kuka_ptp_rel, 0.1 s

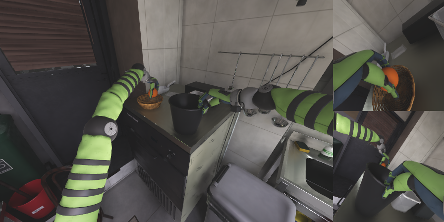R joints -21 -10 -9 111 32 26 -59, 556 -166 164, 42 32 -85, 68 51 53, 2, tips 15 29 147, 23 45 144, 5 47 144. L joints -15 50 4 31 -21 53 -13, 873 111 119, 28 3 -96, -88 40 -24, 70, tips 15 0 146, 23 -83 144, 6 -86 144. Torso joints 515. Camera 62 -1 443, 86 1 -50, 2 -100 0

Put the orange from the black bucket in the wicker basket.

R: GRIP(0.0)
L: PTP_REL {A1 0.13, A2 1.07, A3 -0.41, A4 -1.74, A5 -0.18, A6 0.80, A7 0.41}
L: GRIP(55.1)
